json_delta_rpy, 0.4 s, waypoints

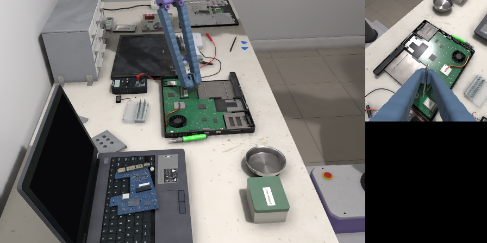R 852 -38 63, -22 33 -92, 85 53 -1, 2. Camera 931 1051 748, -3 -78 -62, -100 6 -2

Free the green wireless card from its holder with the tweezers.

{"arm": {"position": {"x": -0.9, "y": 0.7, "z": 1.0}, "rotation": {"roll": 0.5, "pitch": -0.2, "yaw": 0.0}, "grip": 0.00}}
